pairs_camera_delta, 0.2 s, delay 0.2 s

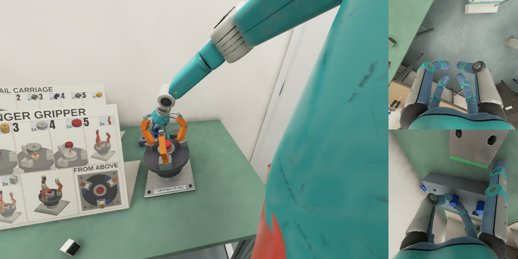R -186 -6 657, -39 57 72, -59 45 -67, 11, tips 0 -11 123, 86 0 117, 0 14 123, -85 0 118. L -534 96 -153, -2 86 51, 99 -4 10, 23, tips 0 18 123, 18 0 123, 0 -18 123, -18 0 123. Base. Head -53 33. Camera 404, 0 -84 -55

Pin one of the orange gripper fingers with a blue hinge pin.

R: position x=+0 y=+0 z=+0 grip=+9 thumb thumb_x=+0 thumb_y=-5 thumb_z=+0 index index_x=+0 index_y=+0 index_z=+0 middle middle_x=+0 middle_y=+5 middle_z=+0 ring ring_x=-1 ring_y=+0 ring_z=+0 | L: position x=+0 y=+0 z=+0 grip=+1 thumb thumb_x=+0 thumb_y=+1 thumb_z=+0 index index_x=+1 index_y=+0 index_z=+0 middle middle_x=+0 middle_y=+0 middle_z=+0 ring ring_x=+0 ring_y=+0 ring_z=+0 | base forward=+0 left=+0 turn_left=+0.0 | head pan=+0.1 tilt=+0.0
